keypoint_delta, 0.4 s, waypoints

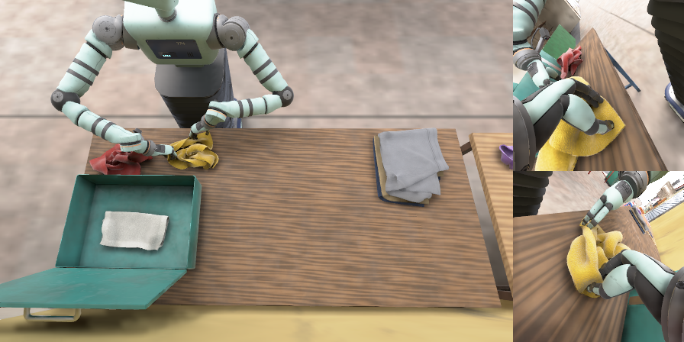R -384 1112 457, 0 100 -5, 100 1 10, 0, tips 13 29 105, 18 42 105, 3 42 105. L -259 1118 565, 0 100 1, 97 0 25, 36, tips 12 -15 104, 18 -64 105, 4 -64 106. Base. Camera 1135, -1 94 33, 100 1 0

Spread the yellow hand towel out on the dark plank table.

R500500500505501500496500499t505535481i497476486m501488493 L499503500505499501497499499t500500500i500500500m500500499 B500500500
